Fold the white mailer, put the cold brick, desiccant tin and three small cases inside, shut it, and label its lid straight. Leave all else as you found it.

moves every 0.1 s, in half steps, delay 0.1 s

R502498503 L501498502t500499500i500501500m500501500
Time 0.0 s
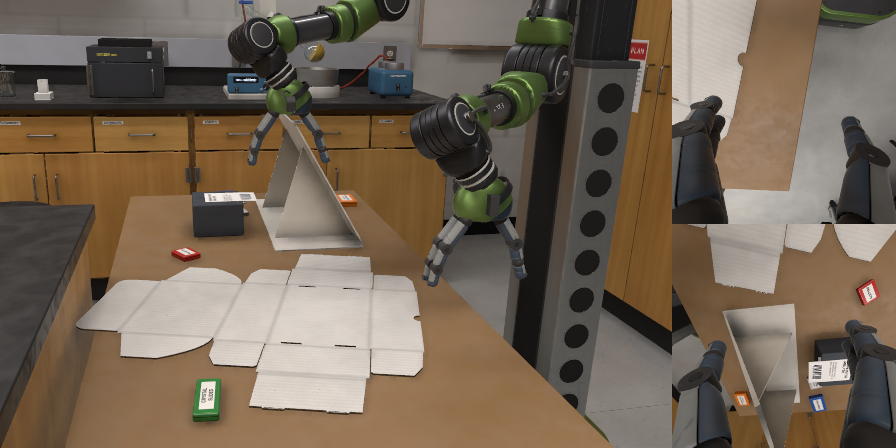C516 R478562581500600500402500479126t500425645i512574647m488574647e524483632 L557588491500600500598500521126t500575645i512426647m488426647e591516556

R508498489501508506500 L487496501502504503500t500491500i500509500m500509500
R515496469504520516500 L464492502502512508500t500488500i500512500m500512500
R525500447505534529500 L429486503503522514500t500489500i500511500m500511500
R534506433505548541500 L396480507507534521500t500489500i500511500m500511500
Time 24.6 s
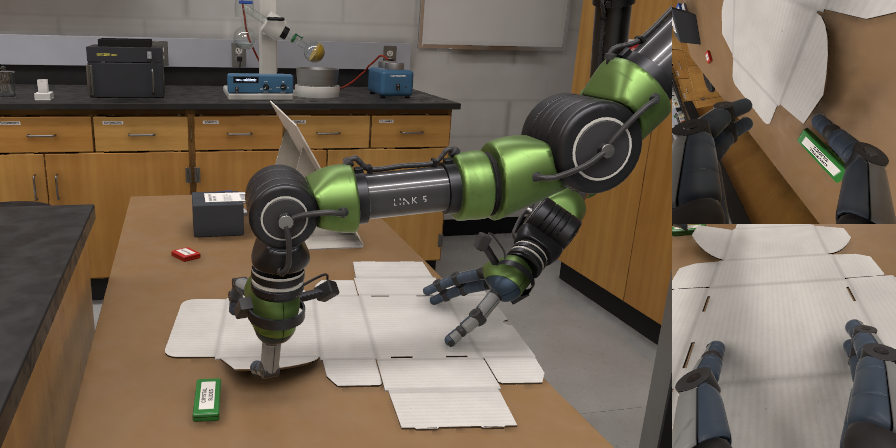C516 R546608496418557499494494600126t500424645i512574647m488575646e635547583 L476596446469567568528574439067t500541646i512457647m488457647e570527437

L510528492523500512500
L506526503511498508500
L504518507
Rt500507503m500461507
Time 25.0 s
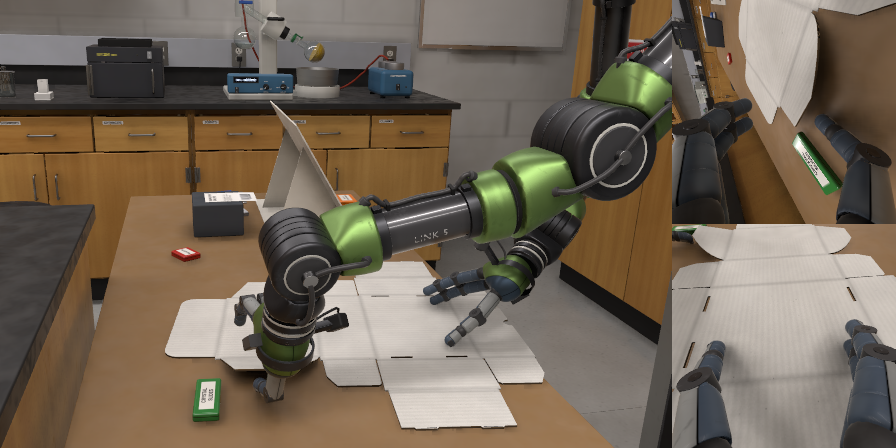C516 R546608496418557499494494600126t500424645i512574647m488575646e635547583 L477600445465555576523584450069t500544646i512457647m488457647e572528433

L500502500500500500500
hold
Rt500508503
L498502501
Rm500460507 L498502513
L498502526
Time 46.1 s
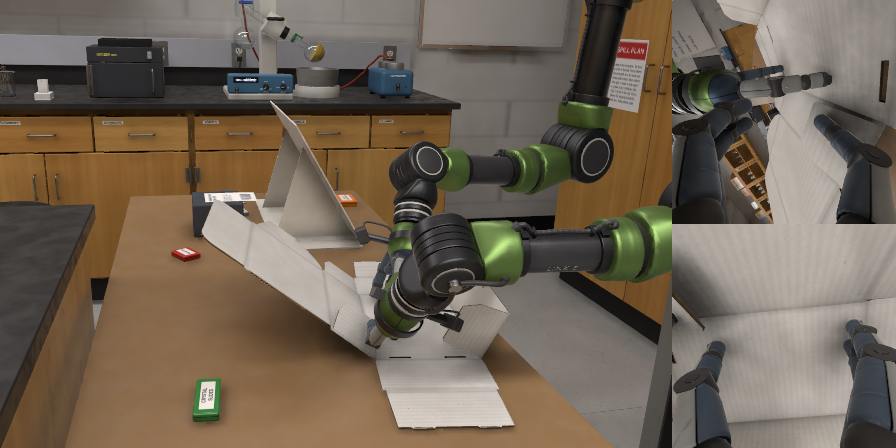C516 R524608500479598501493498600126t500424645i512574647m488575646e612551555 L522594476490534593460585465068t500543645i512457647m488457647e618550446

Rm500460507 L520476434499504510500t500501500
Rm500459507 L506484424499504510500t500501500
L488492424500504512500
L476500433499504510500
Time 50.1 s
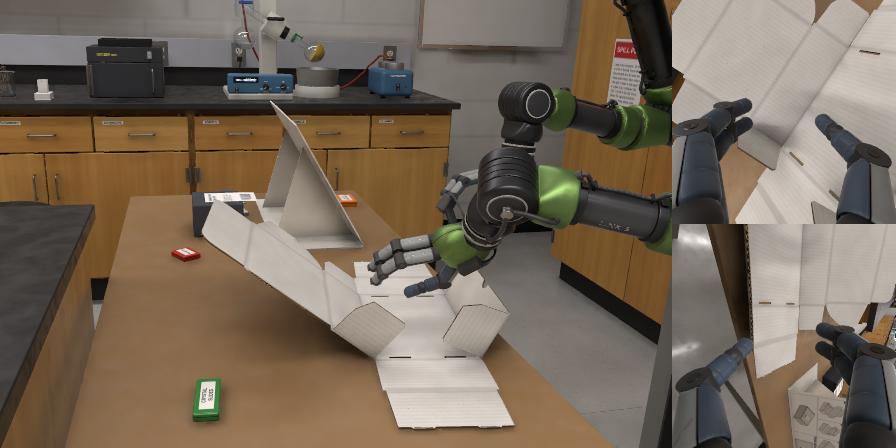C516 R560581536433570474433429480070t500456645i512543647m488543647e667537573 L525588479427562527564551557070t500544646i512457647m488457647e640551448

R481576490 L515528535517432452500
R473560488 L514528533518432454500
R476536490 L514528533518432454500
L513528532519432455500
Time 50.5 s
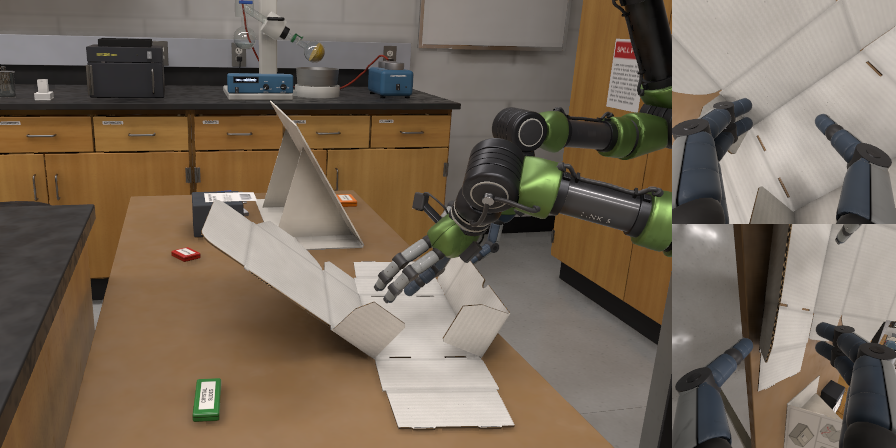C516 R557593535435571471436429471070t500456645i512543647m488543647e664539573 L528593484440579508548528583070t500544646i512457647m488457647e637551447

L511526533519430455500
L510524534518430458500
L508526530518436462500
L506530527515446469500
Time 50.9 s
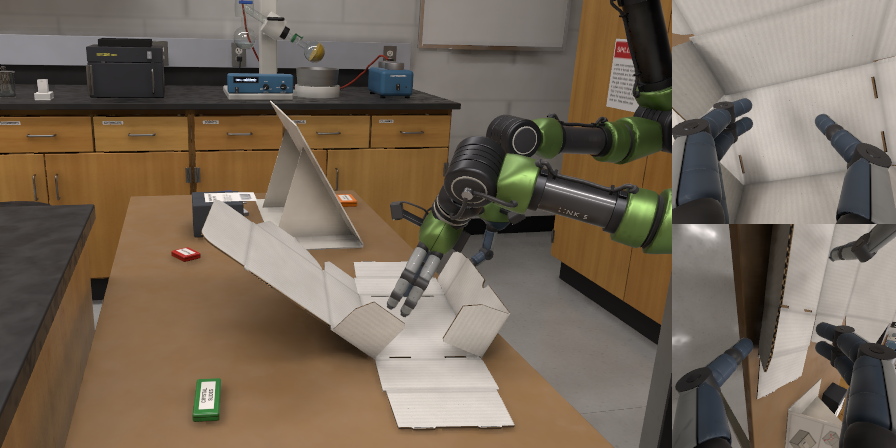C516 R556595535435571472435429471070t500456645i512543647m488543647e662540572 L530598489461592496516511598070t500544646i512457647m488457647e631551449

L503538517511464478500
L503544510
L502540503
L502534499
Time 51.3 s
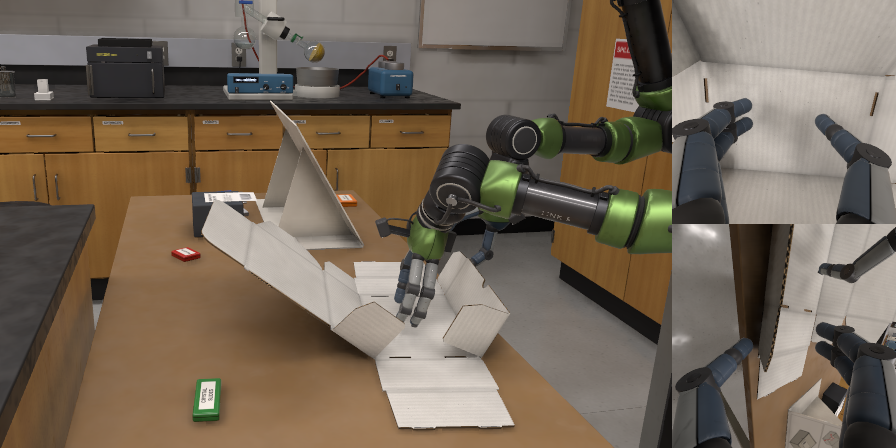C516 R555595535435571472435429471070t500456645i512543647m488543647e662540572 L531604493476597495493504600070t500544646i512457647m488457647e627551450

L502526499
L502522499
L502522499
hold
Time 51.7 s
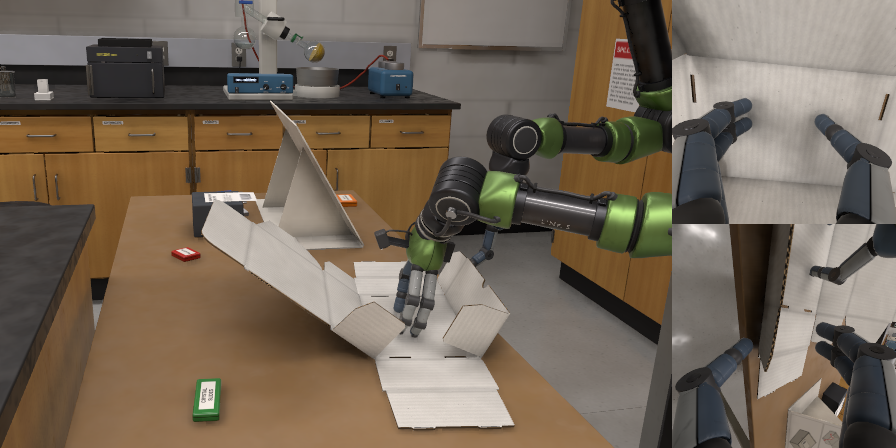C516 R556595535435571472436429471070t500456645i512543647m488543647e662540572 L531607493476597495492503600069t500543645i512457647m488457646e627551450

hold
Lt500502500
Lm500502501
hold
L503520496t500503501
Lm500503502
R496502497
R495502496
Lt500503501
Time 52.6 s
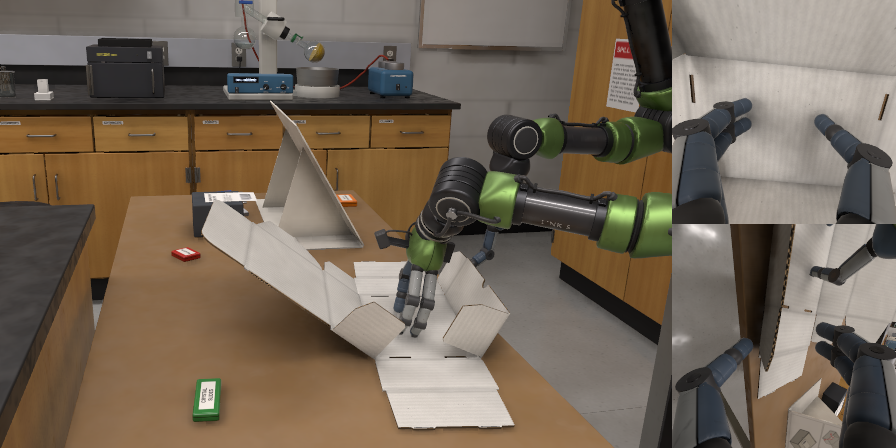C516 R556595535435571472436429471070t500456645i512543647m488543647e662540572 L531607493476597495492503600069t500543645i512457647m488456646e626551450

hold
Lm500503502
Lt500504501
hold
R493496499500498500500
R478488498498496501500 L501522497500500500500
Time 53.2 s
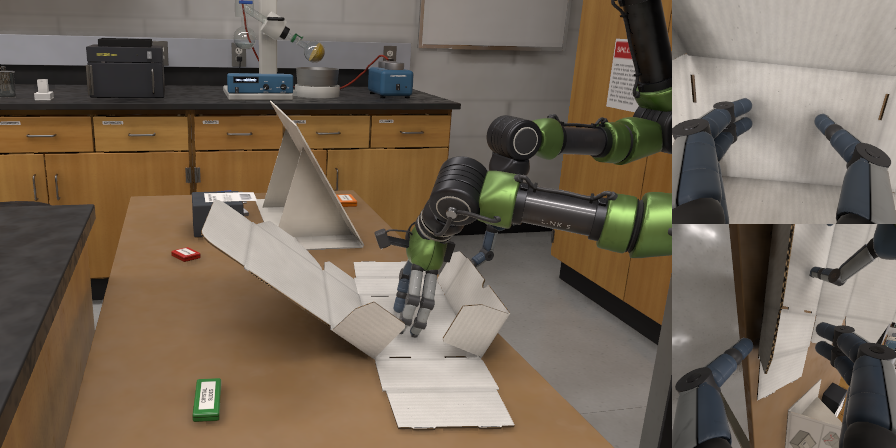C516 R556595534435571472436429471070t500456645i512543647m488543647e662540573 L531607493476597495492503600069t500544646i512457647m488457647e626551450

R461480496497488504500 Lt500504500
R449474492495466507500
R446474485492446514500
R447482475486432517500
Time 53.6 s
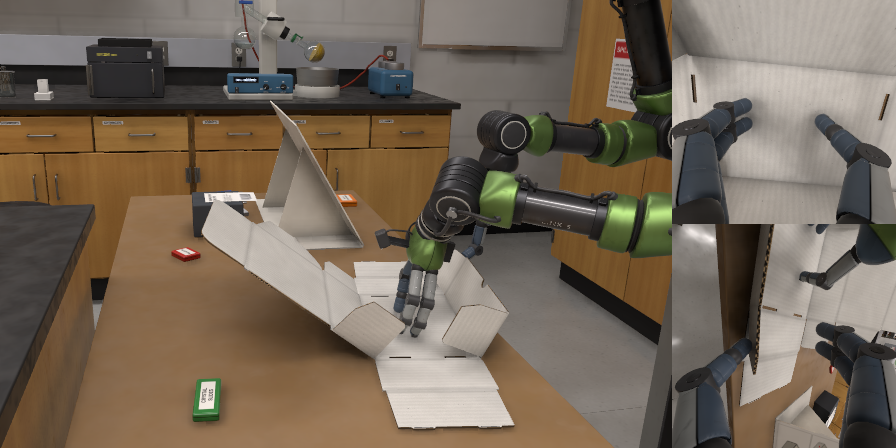C516 R550592533437568463441427466070t500455645i512543647m488543647e659542569 L531607493476597495492504600070t500544646i512457647m488457647e626551450

R452490463485426518500
R461498451482424517500t500502500 Lt500504500
R472504442481422515500t500503500
R487508436479422512500 Lm500503501
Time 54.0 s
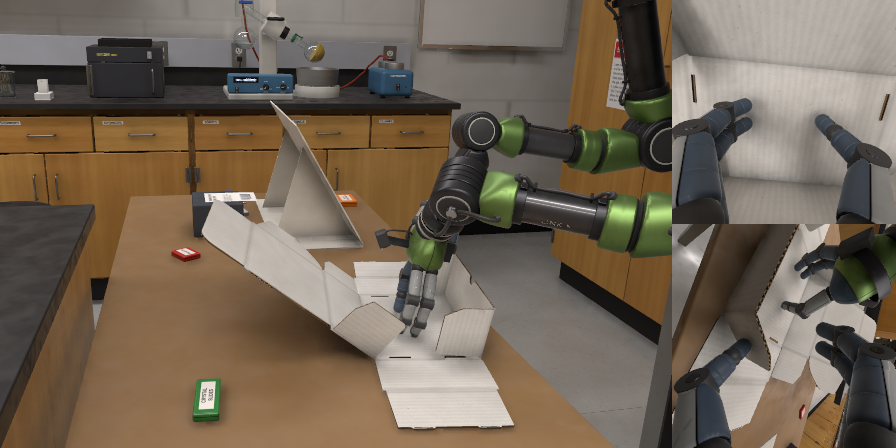C516 R543590526453558434466419453071t500455645i512543647m488543647e651546561 L531607493476597495492504600070t500544645i512457647m488457647e626551450

R502512437478424510500
R519514439476424506500
R533516447476428506500
R538516458479440503500 Lm500502501
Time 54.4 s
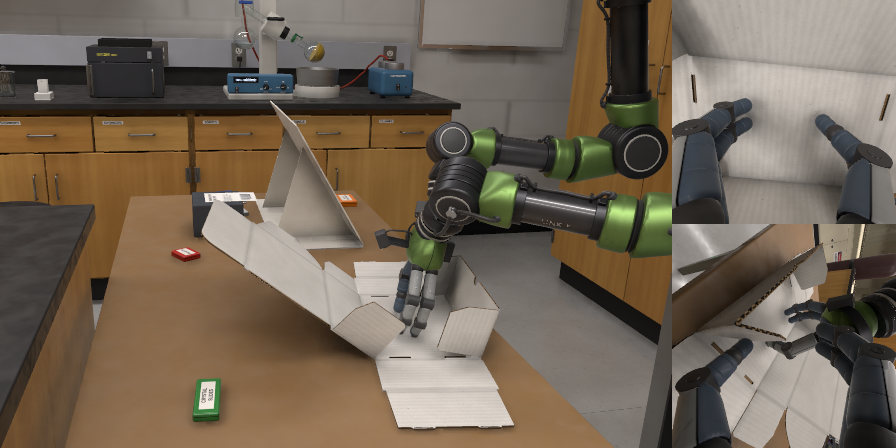C516 R545592515484547413491412454069t500456645i512543647m488543647e639549559 L531607493476597495492504600070t500544645i512457647m488457647e626551450

R536516471485454502500
R525512484t500500501
R509504495497492499500
R488494507504512500500
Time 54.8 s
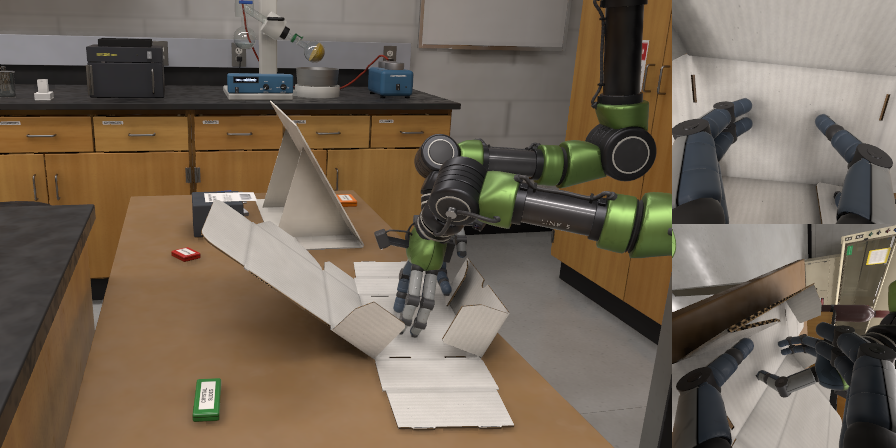C516 R551594511505539408503408461069t500457646i512543647m488543647e634550559 L531607493476597495492504600070t500544645i512457647m488457646e626551450

R472486520511532499500 Lt500504501
R462482535517552497500t500499500
R465482547520566496500
R476482559522576495500
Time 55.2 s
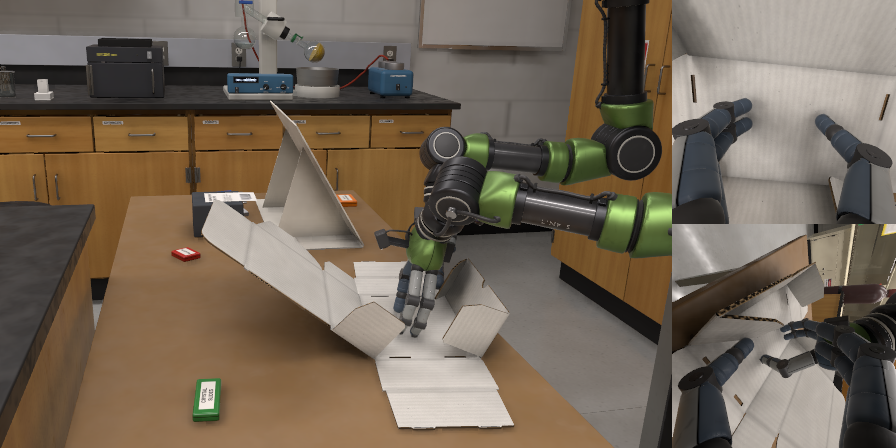C516 R546592514488545412494411455069t500457646i512543647m488543647e636550559 L531607493476597495492503600070t500544646i512457647m488457646e626551450

R490484565523578492500t500499499
R505488566522578490500
R505494562519564494500
R474502556513522507500
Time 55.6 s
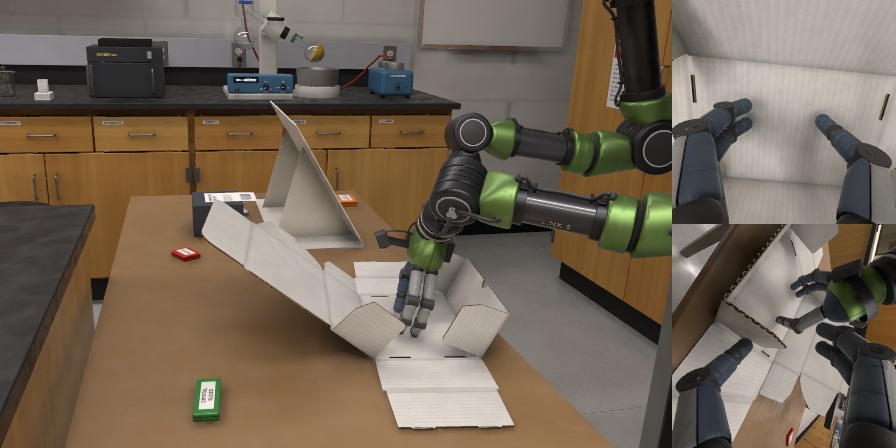C516 R544590525456557431469418452070t500456645i512543647m488543647e647547559 L531607493476597495492503600070t500544646i512457647m488457646e626551450

R439508550508480523500
R412514547505450534500
R401516544505438541500
R399518545503434546500
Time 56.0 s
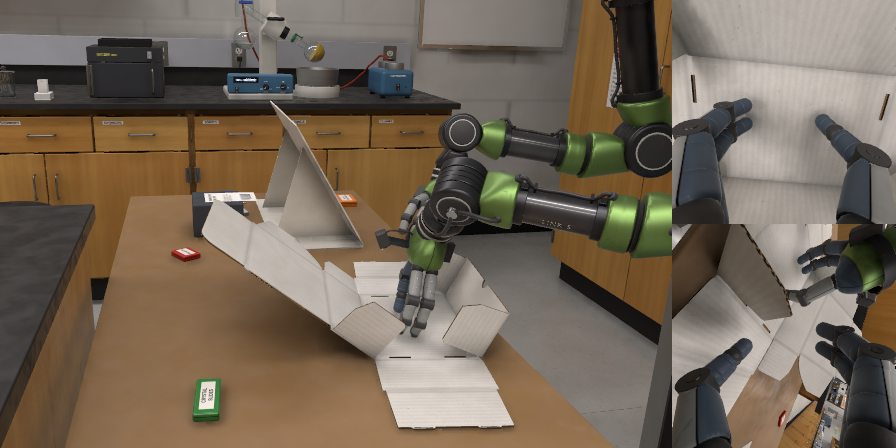C516 R535591533455554429484417447070t500456645i512543647m488543647e645548557 L531607493476597495492503600070t500544646i512457647m488457646e626551450

R401520544499432548500
R402522541495432549500 Lt500505500
R401528537492436548500
R402536521489442543500
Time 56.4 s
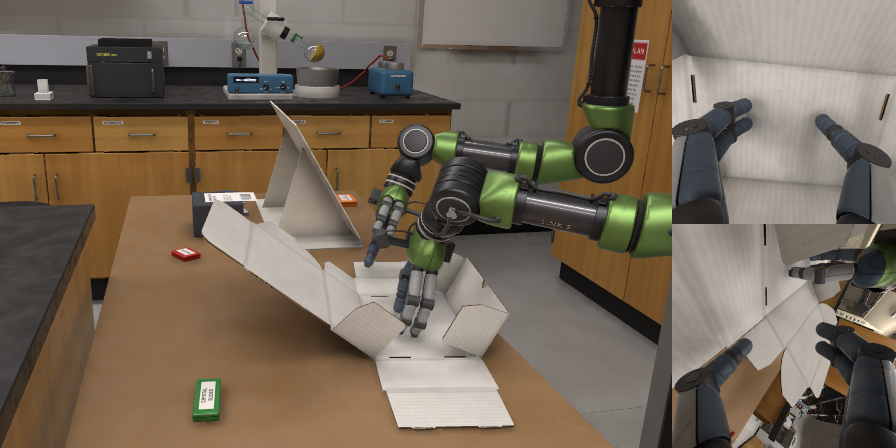C516 R519594539473543414527418451070t500456645i512543647m488543647e625551557 L531607493476597495492503600070t500544646i512457647m488457646e626551450

R413540496490452535500
R441532460494470522500
R476514436497484511500
R513482440500492500500
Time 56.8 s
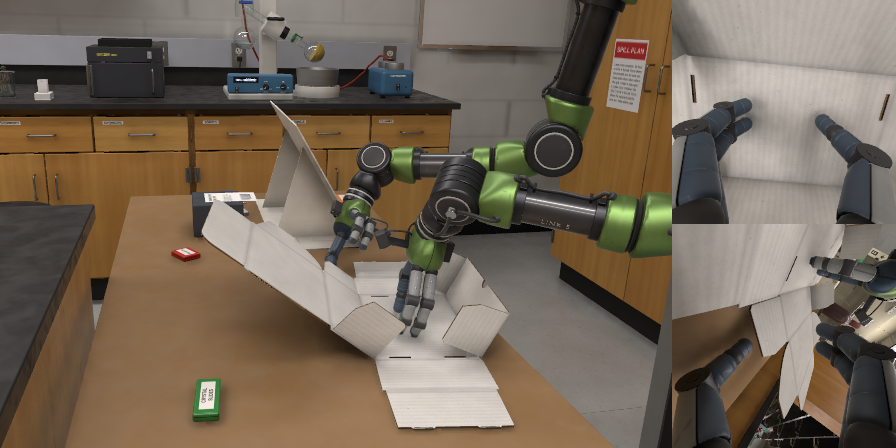C516 R506599537489534407553422466070t500456645i512543647m488543647e604550562 L531607493476597495492503600070t500544645i512457647m488457646e627551450

R538456458500492496500
R557444466500488491500
R563448460500484488500
R561464441499486487500
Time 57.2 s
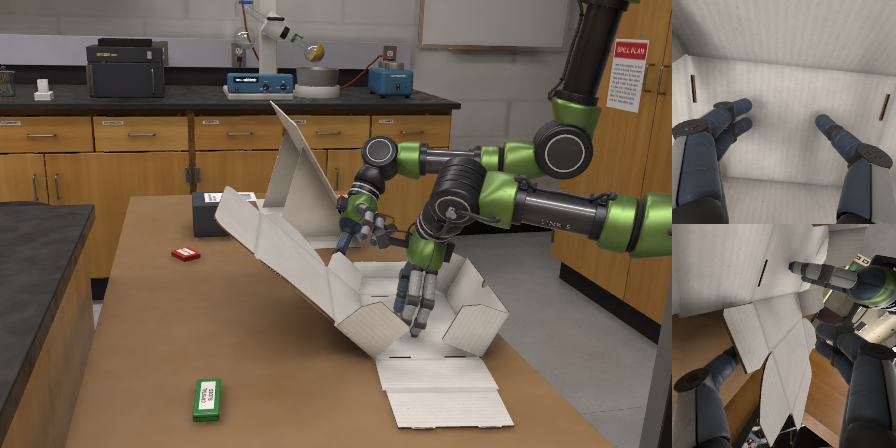C516 R513593530495534406553421468072t500454645i512543647m488543647e608551561 L531607493476597495492503600070t500544645i512457647m488457646e626551450

R547482424498490485500t500503501
R526502410498496485500 Lm500502502
R502520409498500485500t500503501
R485532424499502487500
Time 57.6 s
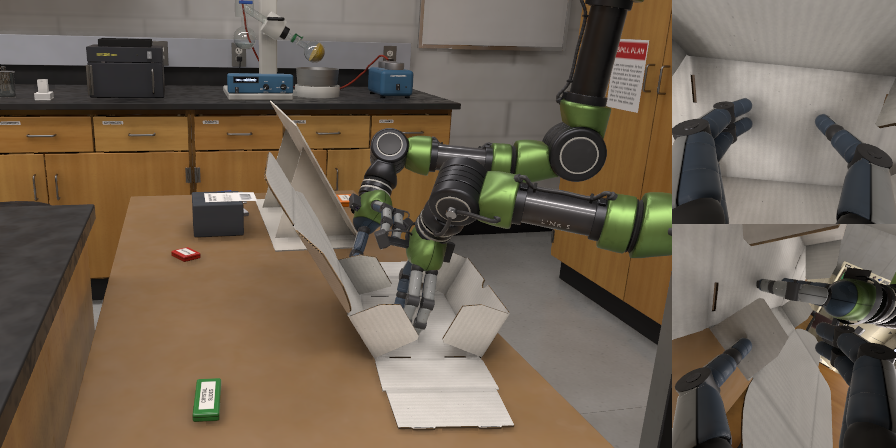C516 R520590518502535406548417471070t500456646i512543647m488543647e612551559 L531607493476597495492503600070t500544645i512457647m488457646e626551450

R478534444500502491500
R482524469 Lm500501502
R492510490
R505490513499500503500t500499500
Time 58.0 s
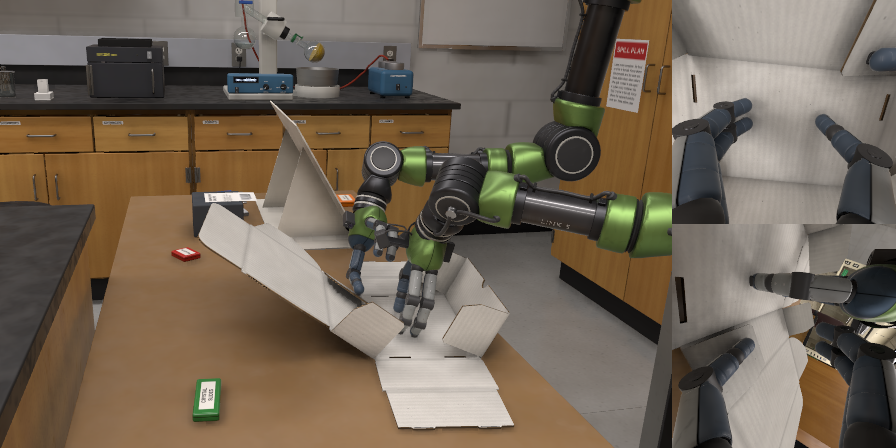C516 R517595509503534406544415470068t500458646i512543647m488543647e609551558 L531607493476597495492504600070t500544645i512457647m488457647e626551450

R514474533500498504500t500498499
R517468555500498509500 Lm500501501
R509472570500496512500t500498499
R493482577500498512500t500498500
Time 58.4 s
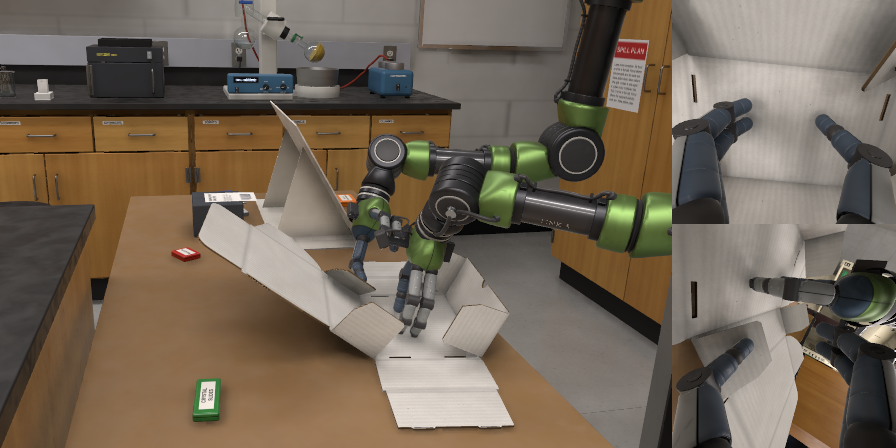C516 R519591515503535406546416471069t500457645i512543647m488543647e611551558 L531607493476597494492504600070t500544645i512457647m488457647e626551450

R478496579502500508500t500499500
R479512578511508499500
R492526580522514486500 Lt500505501
R513532584536524471500
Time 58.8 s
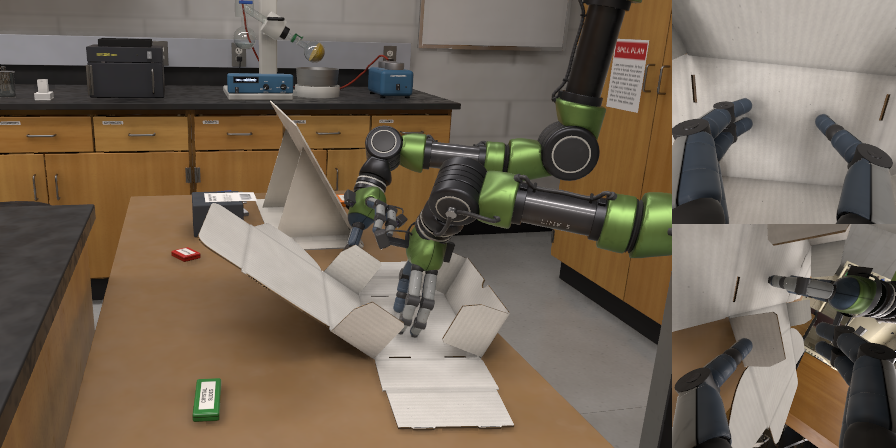C516 R517591528500537407548419468070t500456645i512543647m488543647e610551560 L531607493476597495492504600070t500544645i512457647m488457646e626551450

R527530590547530460500 Lm500501501
R536524597553538455500
R535518592550538458500
R524510564536528473500
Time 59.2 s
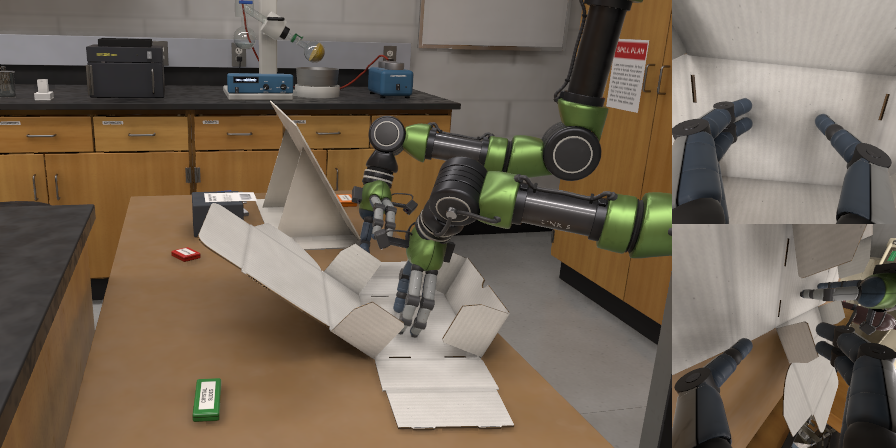C516 R521596543496559420523422441070t500456645i512543647m488543647e611551560 L531607493476597495492503600070t500544646i512457647m488457646e626551450

hold
R504502511508506493500
Lm500500502
hold
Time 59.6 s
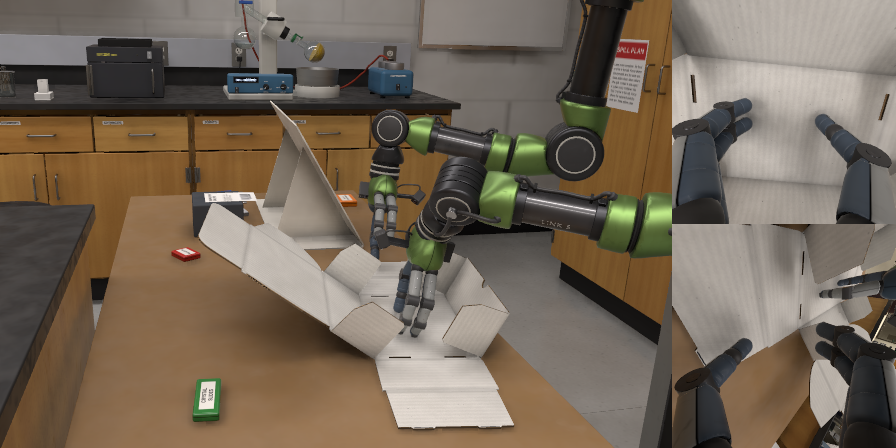C516 R523597549494569428511428431070t500456645i512543647m488543647e612551560 L531607493476597495492503600070t500544646i512457647m488457646e626551450

Lt500505500
R508500523512512493500
R520500556527528483500
R527498572536538478500
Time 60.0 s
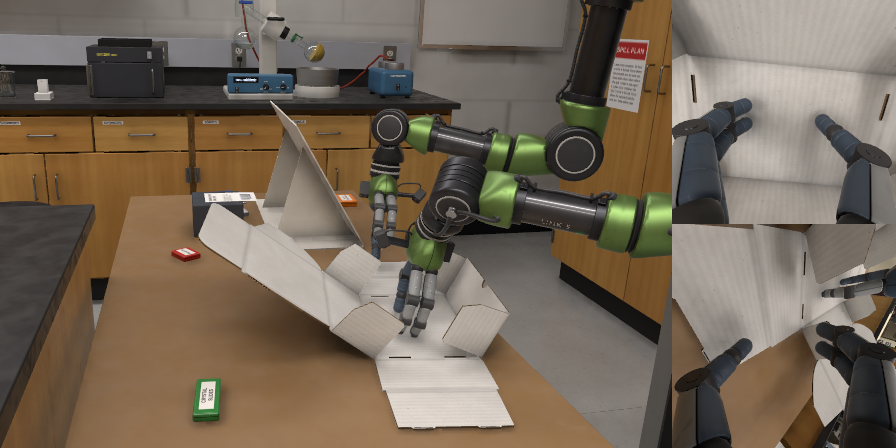C516 R524597551493571430507431428070t500456645i512543647m488543647e612551560 L531607493476597495492503600070t500544646i512457647m488457647e626551450

R526496570534536479500 Lm500500501
R518496549524526486500
R509496529514514492500
hold
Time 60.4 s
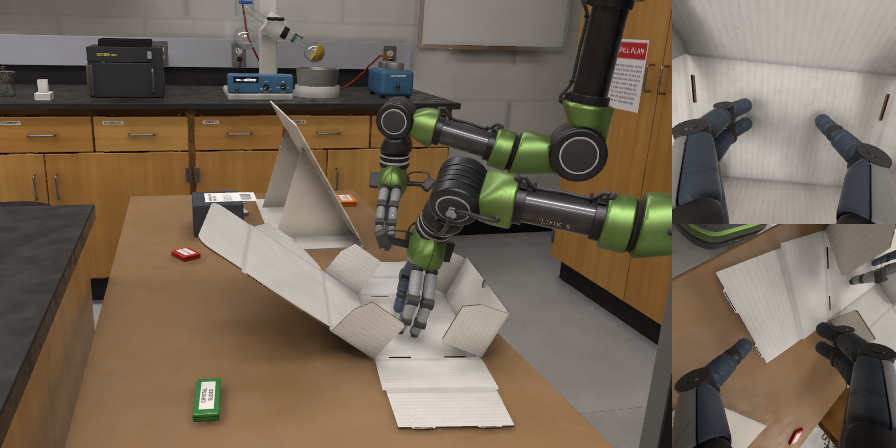C516 R528597562489583445486444418070t500456645i512543647m488543647e614551559 L531607493476597495492503600070t500544645i512457647m488457647e626551450

hold
Lt500506500
hold
R499504498t500505500i500495500m500495500
R498516497t500506500i500496500m500496500
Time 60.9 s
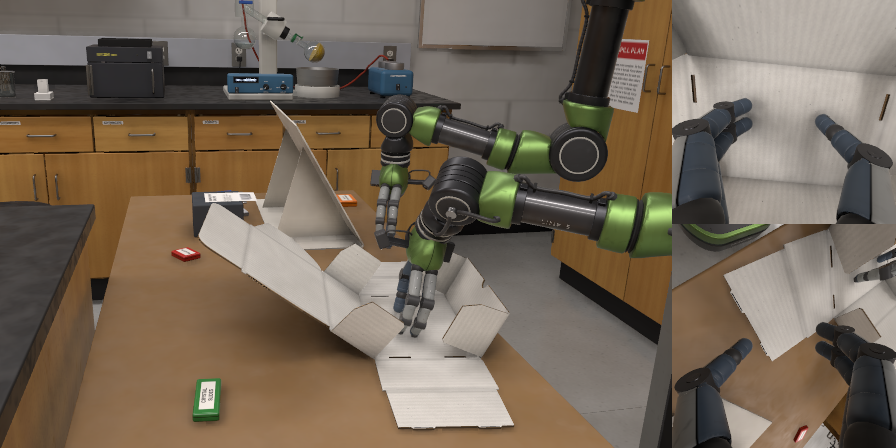C516 R528596563490584447484446418070t500456645i512543647m488543647e614551559 L531607493476597495492503600070t500544645i512457647m488457646e626551450

R500528496t500501500i500499500m500499500
R500534496t500506500i500496500m500496500
R500534496t500515498i500488499m500488499
R500528496t500502500i500498500m500498500
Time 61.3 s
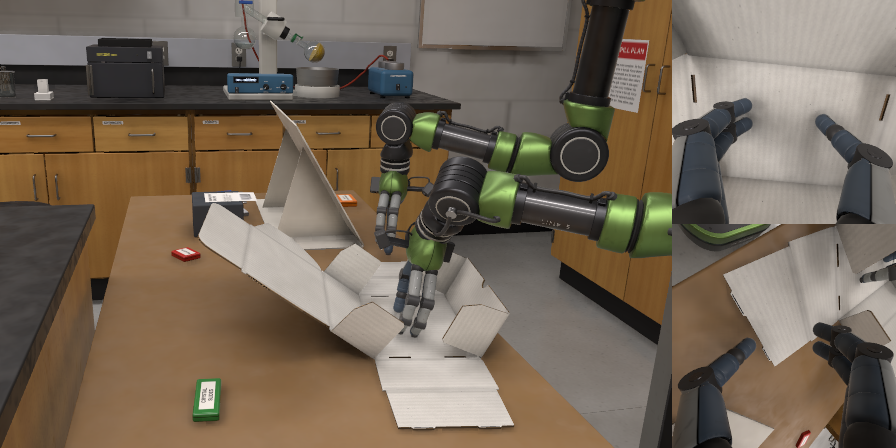C516 R528600563490584446484445418060t500461645i512539647m488539647e615551559 L531607493476597495492503600070t500544645i512457647m488457646e626551450

R500524496t500497500
Rt500492501i500505500
R498508497 Lt500505501
R500504491
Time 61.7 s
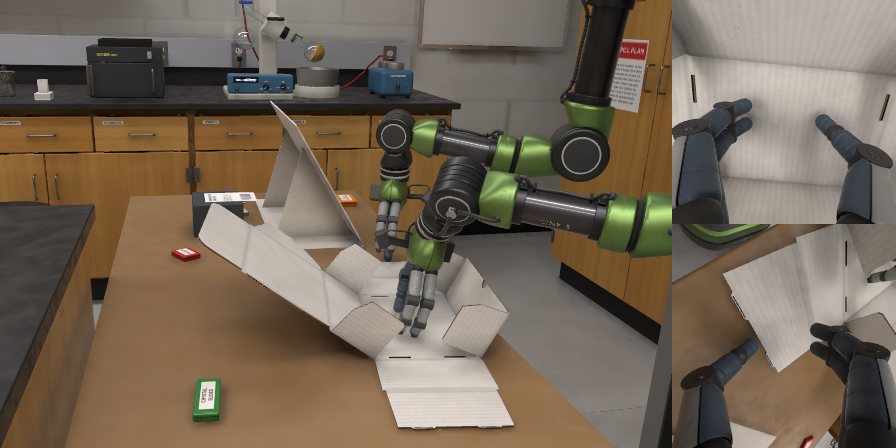C516 R528604562490584447484446418056t500463645i512537647m488537647e615551559 L531607493476597495492503600070t500544645i512457647m488457646e626551450

R501504481t500497501m500501500
R502506476t500496501
R502506476
R501506481
